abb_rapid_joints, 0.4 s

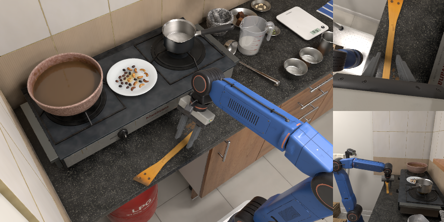R joints -6 -17 115 21 84 83, 617 63 878, -6 36 -93, 98 18 1, 48. Camera 111 498 1954, 49 -34 -80, -57 -82 0
MoveAbsJ [-5.8,-17.1,115.4,21.2,83.6,82.6], vmax, fine, tool0;
g_MoveTo 48.1;

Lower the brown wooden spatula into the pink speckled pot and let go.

MoveAbsJ [2.0,-16.1,117.7,27.4,85.1,73.6], vmax, fine, tool0;
